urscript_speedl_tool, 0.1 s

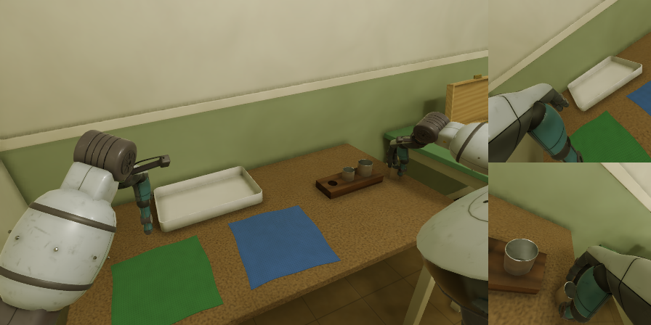R 586 618 983, 1 100 0, 1 0 100, 48, tips 22 23 153, 29 91 155, 6 91 154. L -291 437 567, 0 100 0, 34 0 -94, 119, tips 22 14 152, 30 -130 154, 6 -130 154. Base. Camera 671, -4 48 87, 100 8 0

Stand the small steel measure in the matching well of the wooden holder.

speedl(in_tool([0.000, 0.000, 0.000, 0.00, 0.00, 0.00]), a=5) # right
rq_move(170) # right
set_thumb([0.000, 0.012, 0.000]) # right
set_index([0.000, -0.021, 0.000]) # right
set_middle([0.000, -0.016, 0.000]) # right
speedl(in_tool([0.000, 0.000, 0.000, 0.00, 0.00, 0.00]), a=5) # left
rq_move(0) # left
set_thumb([0.000, 0.000, 0.000]) # left
set_index([0.000, 0.000, 0.000]) # left
set_middle([0.000, 0.000, 0.000]) # left
set_base([0.000, 0.000, 0.00])
